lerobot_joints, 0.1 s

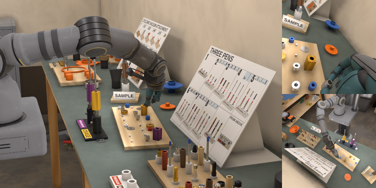R joints 21 74 58 78 -37 28 -13, 556 243 854, -22 23 -95, 72 69 0, 5, tips 15 26 90, 15 50 91, 5 37 58. Torso joints 577. Base. Camera 91 -1221 1339, 27 92 -28, 96 -29 -1
{"j1.pos": 21.4, "j2.pos": 74.5, "j3.pos": 58.2, "j4.pos": 77.7, "j5.pos": -36.6, "j6.pos": 27.9, "j7.pos": -13.0, "grip.pos": 6, "thumb_x.pos": 15.1, "thumb_y.pos": 26.2, "thumb_z.pos": 90.2, "index_x.pos": 15.2, "index_y.pos": 50.5, "index_z.pos": 91.4, "middle_x.pos": 5.2, "middle_y.pos": 36.5, "middle_z.pos": 57.7, "t1.pos": 577.5, "forward.pos": 0.0, "left.pos": 0.0, "turn_left.pos": 0.0}

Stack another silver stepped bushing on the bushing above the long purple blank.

{"j1.pos": 19.4, "j2.pos": 56.8, "j3.pos": 49.5, "j4.pos": 93.5, "j5.pos": -34.0, "j6.pos": 14.5, "j7.pos": 8.0, "grip.pos": 3, "thumb_x.pos": 15.3, "thumb_y.pos": 28.0, "thumb_z.pos": 89.6, "index_x.pos": 15.9, "index_y.pos": 48.7, "index_z.pos": 90.9, "middle_x.pos": 5.1, "middle_y.pos": 36.5, "middle_z.pos": 58.4, "t1.pos": 577.4, "forward.pos": 0.0, "left.pos": 0.0, "turn_left.pos": 0.0}
